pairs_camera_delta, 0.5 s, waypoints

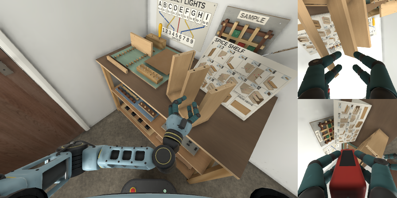R 399 -128 237, -1 -13 99, -50 86 11, 29, tips 19 -22 129, 19 23 130, -19 26 130, -19 -25 130. L 147 19 471, 45 -73 52, -86 -52 3, 27, tips 18 22 131, 19 -21 131, -19 -21 130, -19 21 131. Base. Head 0 52. Camera 597, 0 -62 -79

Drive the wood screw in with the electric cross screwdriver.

R: position x=+0 y=+0 z=-1 rotation rx=+0.1 ry=+0.0 rz=+0.0 grip=-15 thumb thumb_x=-1 thumb_y=+36 thumb_z=-20 index index_x=+3 index_y=-52 index_z=-43 middle middle_x=+3 middle_y=-54 middle_z=-44 ring ring_x=+3 ring_y=+54 ring_z=-43 | L: position x=-9 y=-3 z=+37 rotation rx=+21.2 ry=-21.0 rz=+26.2 grip=+1 thumb thumb_x=+0 thumb_y=+0 thumb_z=+0 index index_x=+0 index_y=-1 index_z=+0 middle middle_x=+0 middle_y=-1 middle_z=+0 ring ring_x=+0 ring_y=+2 ring_z=+0 | base forward=+0 left=+0 turn_left=+0.0 | head pan=-0.2 tilt=+0.0
